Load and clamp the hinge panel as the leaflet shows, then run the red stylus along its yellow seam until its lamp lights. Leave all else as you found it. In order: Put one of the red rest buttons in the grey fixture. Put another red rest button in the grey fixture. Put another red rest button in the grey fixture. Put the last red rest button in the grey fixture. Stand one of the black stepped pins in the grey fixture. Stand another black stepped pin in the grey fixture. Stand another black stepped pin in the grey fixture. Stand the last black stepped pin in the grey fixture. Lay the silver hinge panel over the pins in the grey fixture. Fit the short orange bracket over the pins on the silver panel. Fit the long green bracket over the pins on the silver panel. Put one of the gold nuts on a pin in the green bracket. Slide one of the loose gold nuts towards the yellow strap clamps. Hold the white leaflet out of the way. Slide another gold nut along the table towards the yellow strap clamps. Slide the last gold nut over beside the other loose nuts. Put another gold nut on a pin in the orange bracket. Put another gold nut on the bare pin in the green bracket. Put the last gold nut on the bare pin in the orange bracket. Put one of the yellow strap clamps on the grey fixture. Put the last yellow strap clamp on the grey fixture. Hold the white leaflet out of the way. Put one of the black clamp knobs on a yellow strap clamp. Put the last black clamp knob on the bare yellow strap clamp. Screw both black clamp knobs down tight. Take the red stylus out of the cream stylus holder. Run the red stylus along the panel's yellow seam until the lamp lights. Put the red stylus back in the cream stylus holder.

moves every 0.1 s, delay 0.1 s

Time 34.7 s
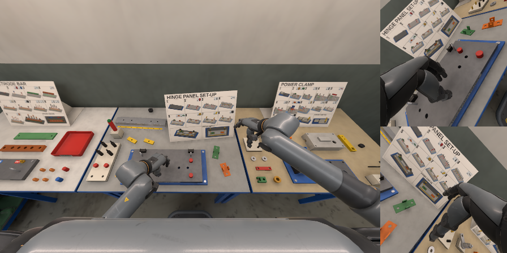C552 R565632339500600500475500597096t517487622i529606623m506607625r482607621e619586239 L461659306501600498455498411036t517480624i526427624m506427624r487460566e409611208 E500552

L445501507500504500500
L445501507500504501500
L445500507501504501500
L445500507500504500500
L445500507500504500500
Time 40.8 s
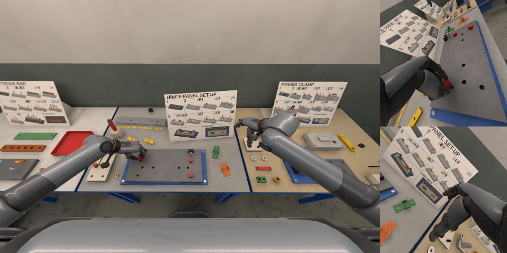C552 R565632339500600500475500597096t517487622i529606623m506607625r482607621e619586239 L430662323503600495413500451012t517469623i525436625m506445623r487458557e378585238 E500552

L499509500i499508498m500501500
L499507501500500500500
hold
hold
L500499500500500500500
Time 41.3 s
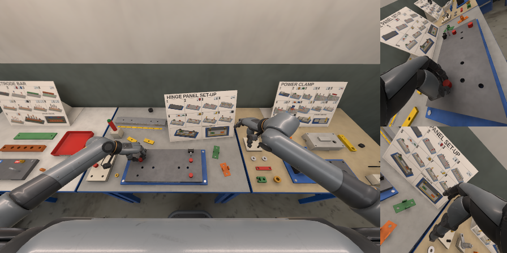C552 R565632339500600500475500597096t517487622i529606623m506607625r482607621e619586239 L430666323504600494413501451012t517469623i525437625m506445623r487458557e379587238 E500552

L500500501
L499504501
L499507501t501493499i499506499
L499506501t500498500i500502500m500501500
Lt500501500i500499500m500499500
Lm500498500
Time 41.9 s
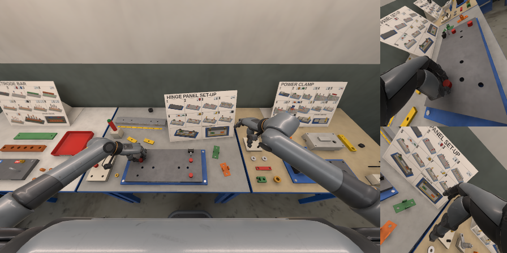C552 R565632339500600500475500597096t517487622i529606623m506607625r482607621e619586239 L430668324504600494413501451013t517470623i525436625m506445623r487458557e380588239 E500552

Lt500501499i500498499m500497500
L500502501t500502500i500497500m500496501
L500500500t500506500i501494500m500490501r500501501
L500490500t500509500i501492500m500481501r500501505
L500478501i501495500m500480501r500502506
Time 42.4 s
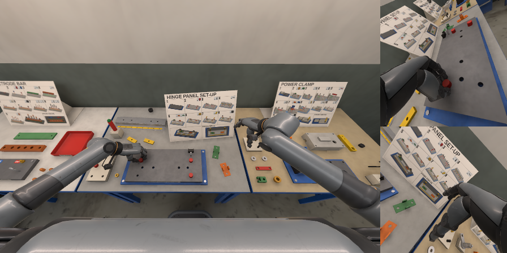C552 R565632339500600500475500597096t517487622i529606623m506607625r482607621e619586239 L430667323504600494413501451023t517474623i526431625m506439624r487458557e380588239 E500552

L499466501t500503500m500484500r500502506
L498458499m500497500r500501505
L490454498500499500500m500504500r500500504
L478456497500498500500
L464468496500495500500
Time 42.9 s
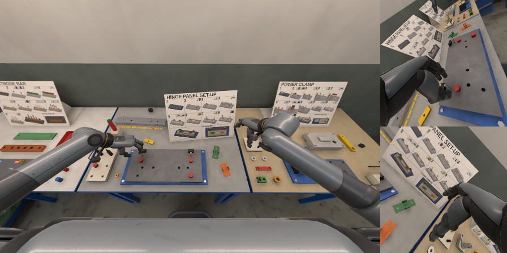C552 R565632339500600500475500597096t517487622i529606623m506607625r482607621e619586239 L426647323504600495413501450036t516479623i526427625m506425624r487460566e375578236 E500552

L452483495500492501500e495475481
L445494495500491501500
L444499495501491501500
L445501495501491502500
L444500495501491502500
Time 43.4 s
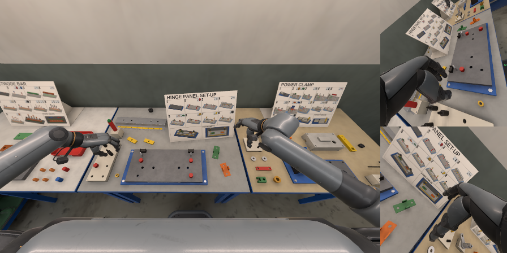C552 R565632339500600500475500597096t517487622i529606623m506607625r482607621e619586239 L400641321503600497422501438035t517479623i526427625m506427624r487460567e373568226 E500552

L445500495501492501500
L446503495501492501500e501501495
L449513495501491502500
L454524496501491502500
L468536497
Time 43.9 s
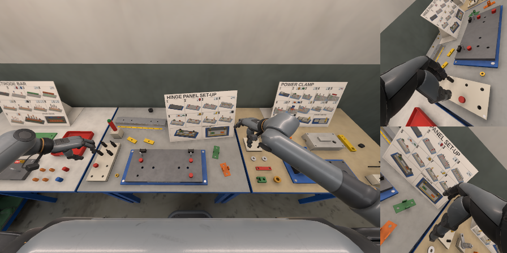C552 R565632339500600500475500597096t517487622i529606623m506607625r482607621e619586239 L372644319501600500433501426035t517479623i526427625m506427624r487460567e374569222 E500552

L482542499
L493537500
L498526500
L500513500
hold
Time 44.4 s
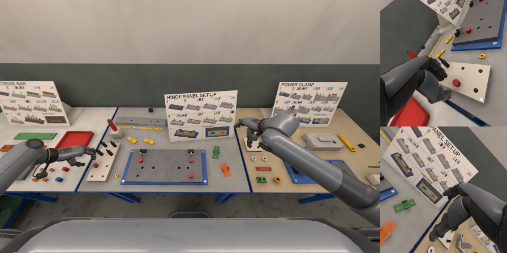C552 R565632339500600500475500597096t517487622i529606623m506607625r482607621e619586239 L364662318501600500435501424035t517479623i526427625m506427624r487460567e377580226 E500552

hold
hold
L506503497
L512506495500500501500
L512511495e501499495
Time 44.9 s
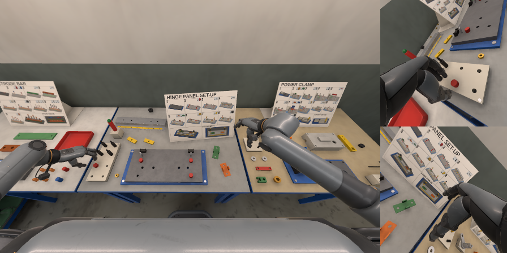C552 R565632339500600500475500597096t517487622i529606623m506607625r482607621e619586239 L366663317501600500435500424035t517479623i526427625m506427624r487460567e377581226 E500552

L508514497
L503515499
L501513500t500499501i500503500m500502501
L500508500t500497501i499505500m500504501
L500504499t500496500i499505500m500505500
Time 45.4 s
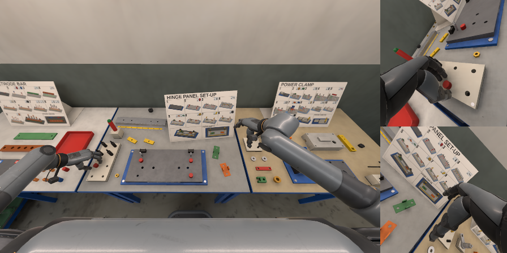C552 R565632339500600500475500597096t517487622i529606623m506607625r482607621e619586239 L369670316500600500435500424034t517478624i526429625m506427625r487460567e378583225 E500552

Lt500495500i499506500m500506500
Lt500495500i499506500m500506500
Lt500496500i499506500m500506500
Lt500496500i499506500m500506500
Lt500495500i499506500m500506500
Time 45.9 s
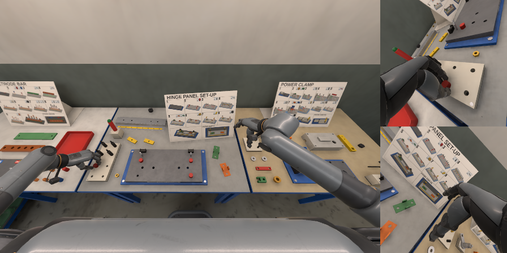C552 R565632339500600500475500597096t517487622i529606623m506607625r482607621e619586239 L369670316500600500435500424019t517472624i525437625m506436625r487460567e378584226 E500552

Lt500500499i500501500m500506500
Lt500500499i500500499m500506499
Lt500496499i500505499m500502499
L500498500t501491498i499508498m500502498r500500499
L500490500t501489498i499508498m500502498r500500497
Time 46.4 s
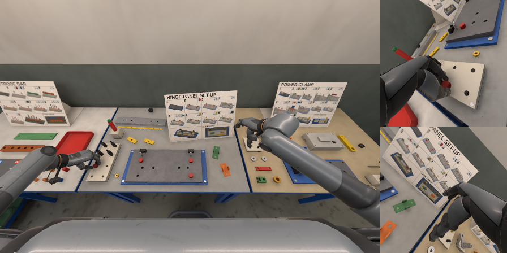C552 R565632339500600500475500597096t517487622i529606623m506607625r482607621e619586239 L369670316500600500435500424016t516472624i525438625m506442625r487460567e378584225 E500552

L501481500
L510478497500503500500m500503499r500500497
L523481495500507500500t502489498r500500497
L536486493500511500500i499508498r500500497
L546491490500515500500t502488498r500500497e498491492
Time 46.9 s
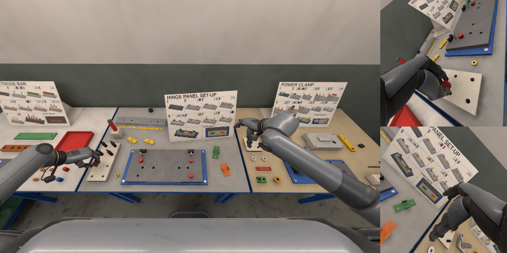C552 R565632339500600500475500597096t517487622i529606623m506607625r482607621e619586239 L375661315499600500430500429014t516471624i525439625m506442625r487460562e377579222 E500552

L551496489500516500500t502488497m500504498r500500497e498492495
L552498489500515499500t502487497i499509497e498494498
L551499490500514499500r500499498
L549500490500513500500r500499498
L547500490500515500500
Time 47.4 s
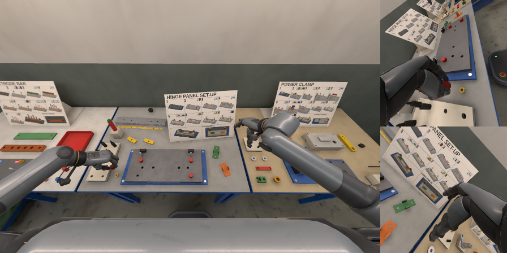C552 R565632339500600500475500597096t517487622i529606623m506607625r482607621e619586239 L402659309499600500413500451014t516471624i525439626m506442624r487459558e376574219 E500552

L546500490500517499500
L545499490500517499500r500499499
L543499491500516500500
L535499493500512500500
L524500495500508499500
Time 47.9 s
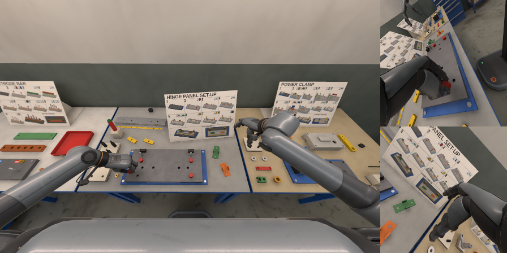C552 R565632339500600500475500597096t517487622i529606623m506607625r482607621e619586239 L426659304499600501402499478014t516471624i525439626m506442624r487458556e376576224 E500552

L513500497500504499500
hold
hold
hold
L499507499497500500500
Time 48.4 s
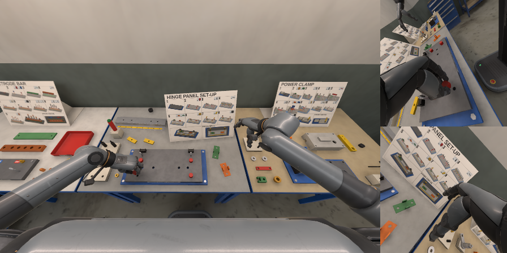C552 R565632339500600500475500597096t517487622i529606623m506607625r482607621e619586239 L431659303500600501401500483014t516471624i525439626m506442624r487458556e376578226 E500552

L498513498495501501500
L498515499
L499513499499500500500
L500508499
hold
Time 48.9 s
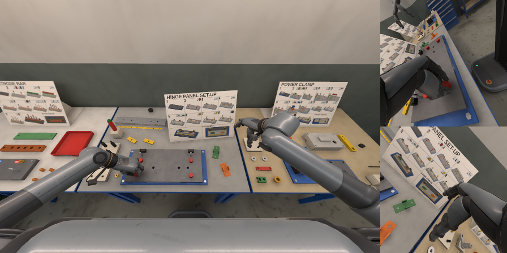C552 R565632339500600500475500597096t517487622i529606623m506607625r482607621e619586239 L430665302500600496401499484014t516471624i525439626m506442624r487458556e377581228 E500552

hold
hold
L500503500t503487497m500504499r500499500
L500507500t503490498i499507498m500503499
L500506500t501497499i500502499m500501499r500500501
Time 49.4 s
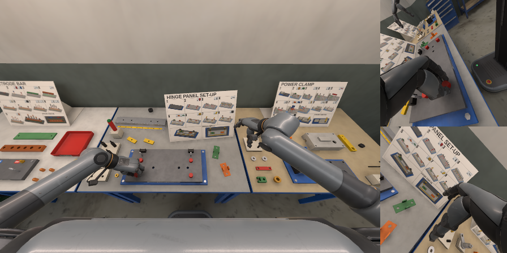C552 R565632339500600500475500597096t517487622i529606623m506607625r482607621e619586239 L430666302500600496401499484014t516470624i525439626m506442625r486457556e377582228 E500552

L499503500t500501500i500499500m500499500r500501500
Lt499501500i500499500
Lt499502500i500499500m500498500
Lt500503500i500498500m500497500
L500499500t500505500i501494500m500493500r500500502
L500490500t501509500i501488499m500487500r500501505
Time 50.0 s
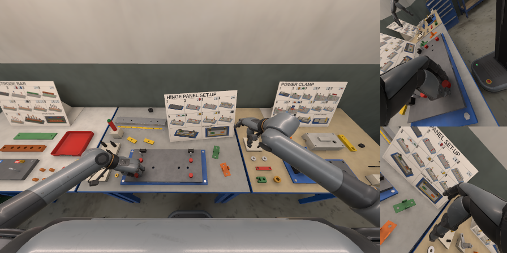C552 R565632339500600500475500597096t517487622i529606623m506607625r482607621e619586239 L430668302499600496401499484019t516473624i525436626m506439625r487458556e377583228 E500552

L498480501500499500500t500506500i501491499m500490500r500500506
L491471505500496500500t500503499i500496499r500501506
L484466510500492500500t500498500i500502500m500501500r500501505
L476466515500489500500t500499500i500502500m500501500r500501504
L470469519500486500500t500498500i500502500m500502500
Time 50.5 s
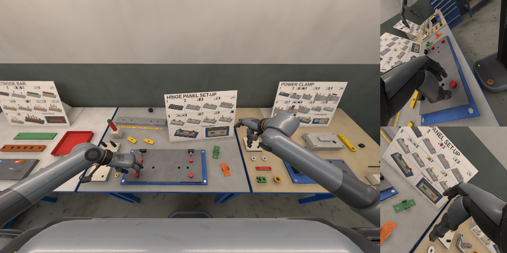C552 R565632339500600500475500597096t517487622i529606623m506607625r482607621e619586239 L426656304500600496402499478036t516480624i526427625m506428625r487459564e375576226 E500552

L466479521501484501500
L463489523501482501500i500501500
L462496524501482500500
L461499524501482500500e500501504
L462500524501482501500e499499506
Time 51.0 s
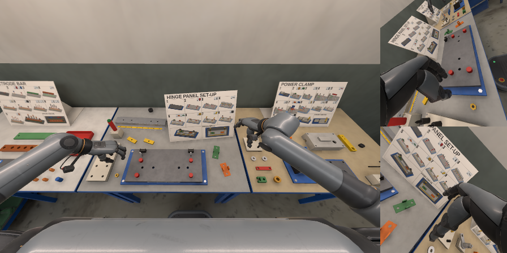C552 R565632339500600500475500597096t517487622i529606623m506607625r482607621e619586239 L408646316500600497413499450032t516478624i526429625m506430625r487460566e374572224 E500552

L463500523501482501500
L464501522501482500500
L465502522501482500500
L467507520501484501500
L470511518501486501500
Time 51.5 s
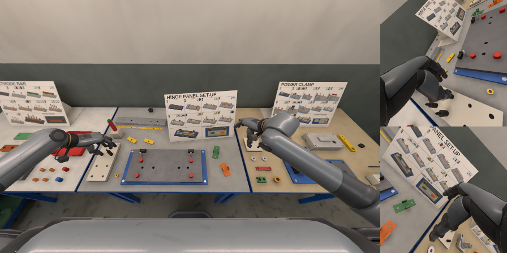C552 R565632339500600500475500597096t517487622i529606623m506607625r482607621e619586239 L388647328501600498435499424032t516478624i526429625m506430625r487460566e374573228 E500552

L477513514501489500500
L485513510501493500500
L493508505501497501500
L498503501500499501500
hold
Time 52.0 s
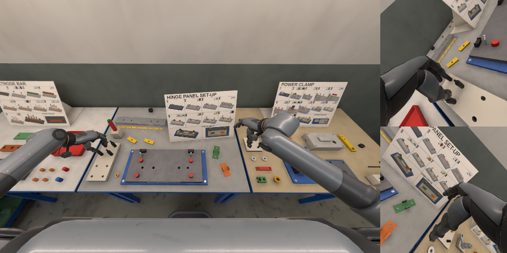C552 R565632339500600500475500597096t517487622i529606623m506607625r482607621e619586239 L378653335501600500449500414032t516478624i526429625m506430625r487460566e375578232 E500552

hold
L509506496
L515513494
L514519494
L509521496
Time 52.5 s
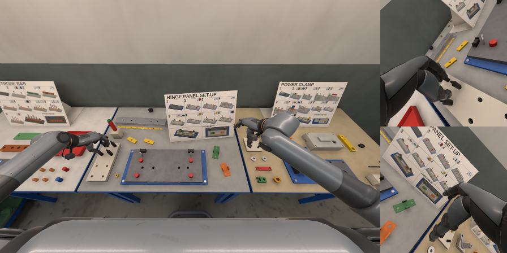C552 R565632339500600500475500597096t517487622i529606623m506607625r482607621e619586239 L381656334500600499449500414032t516478624i526429625m506430625r487460566e376579231 E500552

L504521498
L501518500t500497500i500504500m500503500
L500511501t500495500i499506500m500505500
L500504500t500495500m500505500
Lt500495500i499506500m500505500
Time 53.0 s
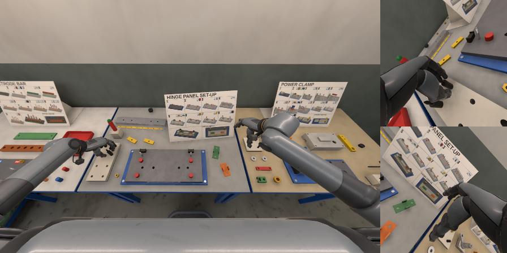C552 R565632339500600500475500597096t517487622i529606623m506607625r482607621e619586239 L383665333500600499449500414027t516476624i525432625m506432625r487460566e378584232 E500552

Lt500496500i499506500m500505500
L500500500t500495500i499506500m500505500
Lt500495500i499507500m500505500
Lt500495500i500502500m500505500
Lt501500500i500501499m500505500
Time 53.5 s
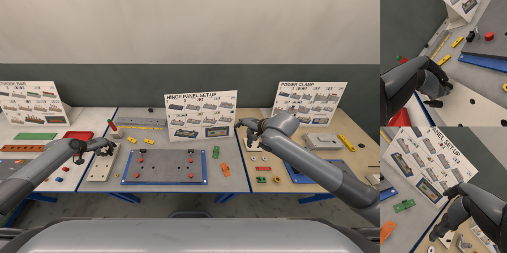C552 R565632339500600500475500597096t517487622i529606623m506607625r482607621e619586239 L383665333500600499449500414013t516469624i525440626m506440625r487460566e378584232 E500552

Lm500505500
Lt501495499i500505499m500501500
Lt500490498i499507499m500501499r500500499
Lt500488497m500501498r500500497
L500498500i499508498m500503498
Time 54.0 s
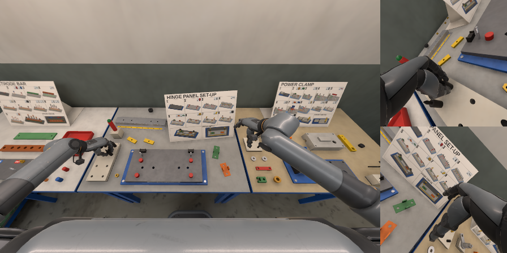C552 R565632339500600500475500597096t517487622i529606623m506607625r482607621e619586239 L383665333500600499449500414011t517469624i525440626m506443625r487460566e378584232 E500552

L500490500r500500497
L501480500r500500497e494485496
L509476498
L521476496500499500500t502490497r500500497
L535478493500498500500t502489497i499509497m500504498r500500497
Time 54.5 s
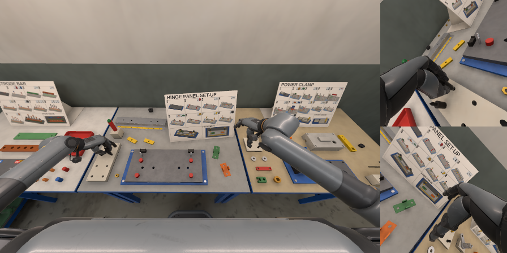C552 R565632339500600500475500597096t517487622i529606623m506607625r482607621e619586239 L385659333500600500449500414009t516467624i525440626m506443624r487460561e376579230 E500552

L545478492500498500500t502488497
L551480491500498500500r500499498
L552482491500498500500r500499498
L553485491500498499500
L553487491500498499500
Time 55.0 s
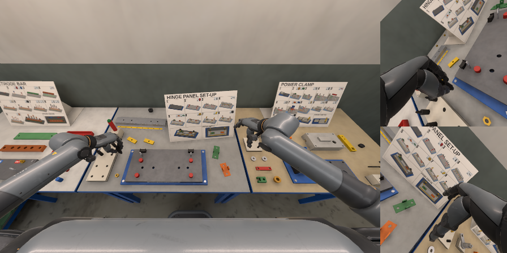C552 R565632339500600500475500597096t517487622i529606623m506607625r482607621e619586239 L408648328499600499452499412009t516467624i525440626m506443624r487459558e375576225 E500552

L554492491500498500500t503488497r500498499
L555496491500498500500
L555498491500498499500
L555499491500498499500
L555500490500498500500
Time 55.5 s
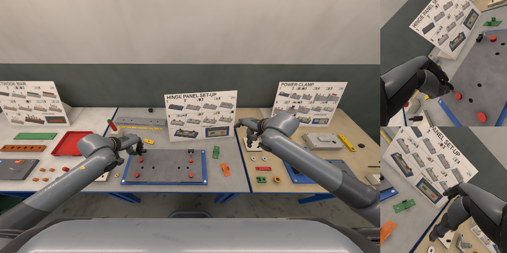C552 R565632339500600500475500597096t517487622i529606623m506607625r482607621e619586239 L437644323500600499456499410009t516467624i525440626m506443624r486457556e381589225 E500552

L555500490500498500500
L554501490500497499500
L555503491
L554508491500498500500
L553512491500498500500
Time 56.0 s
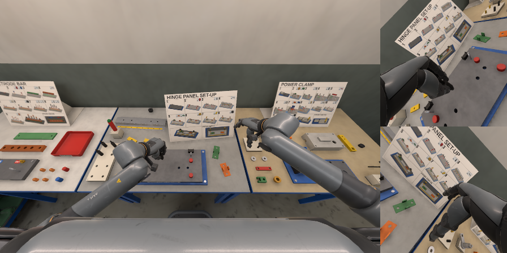C552 R565632339500600500475500597096t517487622i529606623m506607625r482607621e619586239 L466645318500600499461500408009t516467624i525440626m506443624r486457556e395607231 E500552

L550515491500498500500
L545516491500498500500
L535514493
L524511495501499499500
L512506498
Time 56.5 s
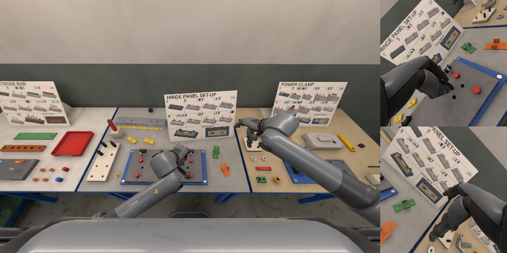C552 R565632339500600500475500597096t517487622i529606623m506607625r482607621e619586239 L491652314500600499464499407009t516467624i525440626m506443624r486457556e413619236 E500552

hold
hold
hold
L501508498499500498500
L503515496498500497500
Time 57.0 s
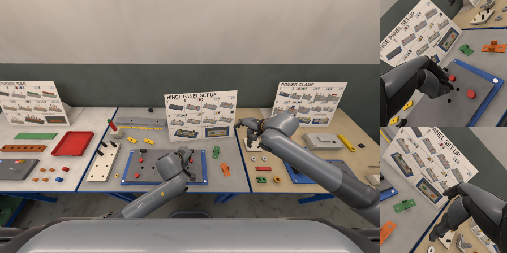C552 R565632339500600500475500597096t517487622i529606623m506607625r482607621e619586239 L494654313500600500465500406009t516467624i525440626m506443624r486457556e415620235 E500552

L503516497498500497500
L501513498
L500508500
L500502500
hold
